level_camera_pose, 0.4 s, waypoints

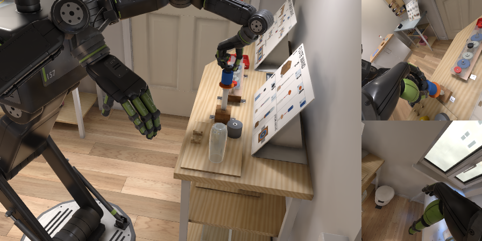R -90 420 579, 0 100 0, 91 0 -42, 96, tips 15 -12 123, 21 106 124, 4 106 125, -13 107 122, -28 104 102. L 194 588 1156, 1 100 0, 77 -1 -63, 25, tips 15 -27 125, 24 -66 125, 7 -67 126, -10 -40 66, -21 -39 59. Base. Camera 1623, 2 59 81, 100 -3 0
R477605395500600500591500458096t500500500i500500500m500500500r500500500l500500500 L549647539501600500577499437025t500500500i500500500m500500500r500500500l500500500 B500500500

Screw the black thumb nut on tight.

L549647539501600500551499414008t501485496i499506499m500508497r500500498l500500498
